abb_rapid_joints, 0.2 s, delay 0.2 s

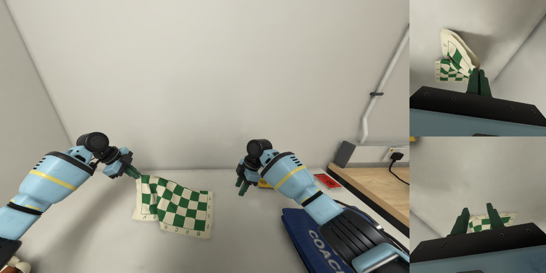R joints 85 17 -44 62 62 -101 -61, 621 -153 944, -1 25 -97, -100 -5 0, 40. L joints 82 37 -36 73 73 -92 -70, 635 292 1006, 25 -40 -88, 97 3 26, 2. Torso joints 455. Base. Head 0 25. Camera 176 0 1404, 91 0 -42, 0 -100 0
T_ROB_R: MoveAbsJ [85.2,16.7,-44.2,61.7,62.1,-100.8,-61.1], vmax, fine, tool0;
T_ROB_R: g_MoveTo 39.9;
T_ROB_L: MoveAbsJ [81.8,37.0,-35.9,73.1,73.1,-91.7,-70.2], vmax, fine, tool0;
T_ROB_L: g_MoveTo 2.3;
Set_torso [455.2];
Set_base [0.0,0.0,0.0];
Set_head [0.0,25.1];

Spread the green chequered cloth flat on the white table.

T_ROB_R: MoveAbsJ [85.7,15.1,-44.7,59.9,61.6,-100.1,-61.1], vmax, fine, tool0;
T_ROB_R: g_MoveTo 36.9;
T_ROB_L: MoveAbsJ [81.8,37.0,-35.9,73.1,73.1,-91.6,-70.1], vmax, fine, tool0;
T_ROB_L: g_MoveTo 1.3;
Set_base [0.0,-0.1,0.0];
Set_head [0.0,25.2];
